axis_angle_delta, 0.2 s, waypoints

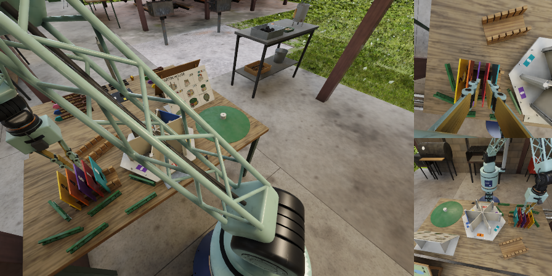R 738 413 222, 0 -2 -100, 1 -100 2, 18. Base. Camera 43 163 848, 53 -40 -74, -61 -80 0

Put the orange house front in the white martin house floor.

position: -0.9 3.7 -0.9; rotation: 0.71 -0.14 -0.69 1.6
base: 0.0 0.0 0.0
